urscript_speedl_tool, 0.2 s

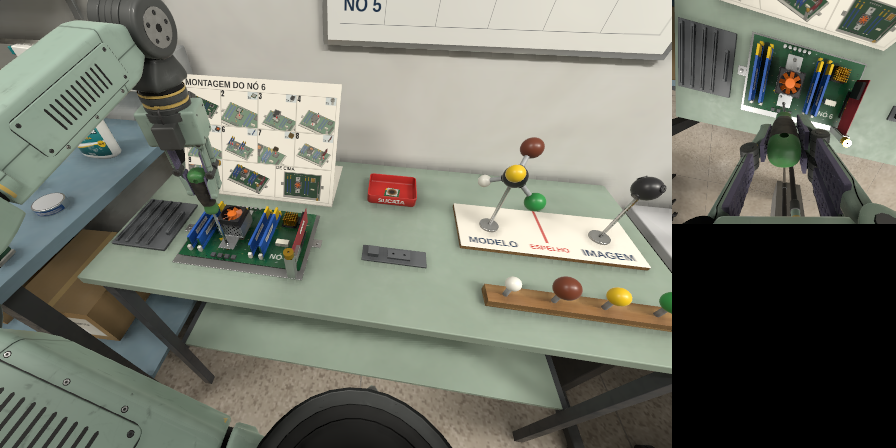R -246 330 423, 0 100 1, 100 0 8, 31. Base. Head 9 46. Camera 529, 0 72 70, 100 0 0

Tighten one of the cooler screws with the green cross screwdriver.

speedl(in_tool([0.002, -0.007, 0.000, -0.01, 0.00, 2.08]), a=5)
rq_move(209)
set_base([0.000, 0.000, 0.00])
set_head([0.00, 0.00])
